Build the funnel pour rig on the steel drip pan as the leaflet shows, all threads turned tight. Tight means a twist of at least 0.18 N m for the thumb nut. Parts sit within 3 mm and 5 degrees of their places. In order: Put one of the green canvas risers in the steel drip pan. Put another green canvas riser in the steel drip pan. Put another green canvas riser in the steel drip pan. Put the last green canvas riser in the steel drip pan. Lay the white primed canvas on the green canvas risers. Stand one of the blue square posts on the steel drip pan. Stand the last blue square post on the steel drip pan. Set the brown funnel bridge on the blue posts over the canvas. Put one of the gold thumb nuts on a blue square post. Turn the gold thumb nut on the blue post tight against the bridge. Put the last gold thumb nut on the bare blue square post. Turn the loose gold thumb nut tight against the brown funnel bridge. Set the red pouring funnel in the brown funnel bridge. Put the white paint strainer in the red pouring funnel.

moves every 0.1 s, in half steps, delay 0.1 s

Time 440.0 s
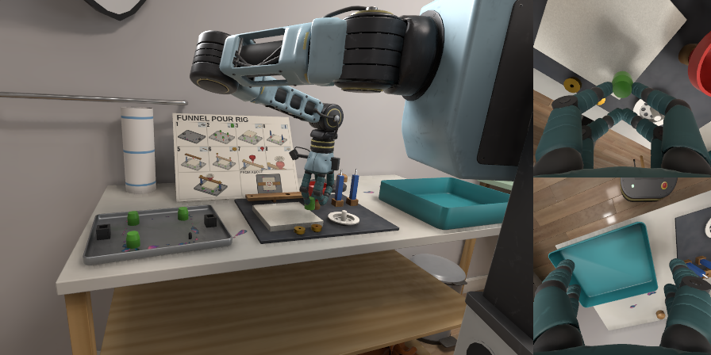C515 R640511463500600500400500497112t519434631i519566631m481566631r481434631e700468415 L530565441500600501550499586018t518517630i519483630m481496626r481506627e469486395

L393504446498456501500i500534480m500521486r500478486
L392504449498456501500t500479491r500479487
L393502451498456501500
L392502454498456501500
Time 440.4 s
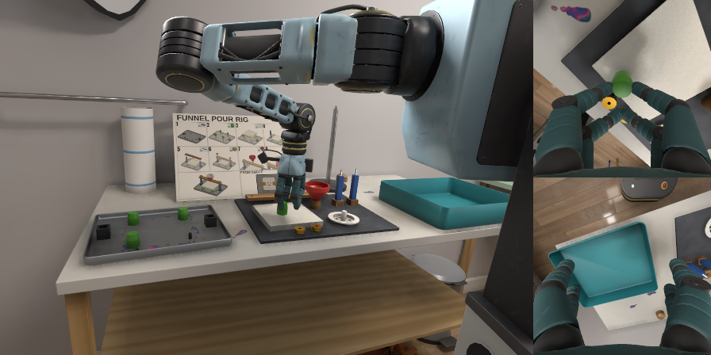C515 R640511463500600500400500497112t519434631i519566631m481566631r481434631e699468416 L511565432501600501525499597018t519517630i519483630m481496626r481506627e464486373

L390502454498456501500i500534481m500520487
L389502457499456503500
L387500458499456503500t500480491i500533481e513502416
L387500458499456503500
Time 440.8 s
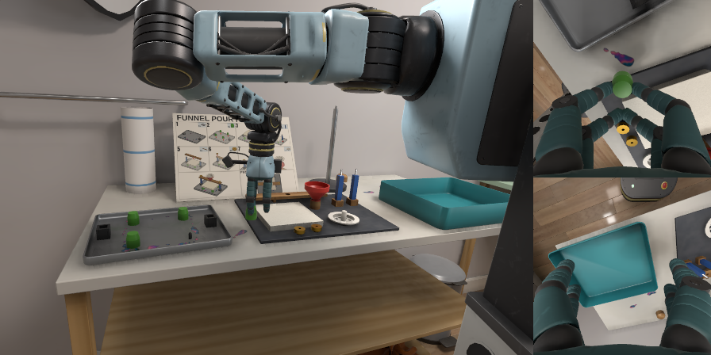C515 R640511463500600500400500497112t519434631i519566631m481566631r481434631e699468416 L488566423500600500495500600018t518517630i519483630m481496626r481506627e464485355

L388500460500456500500r500480487
L394502462499458503500
L412500469499466503500
L434500479499474503500e507502477
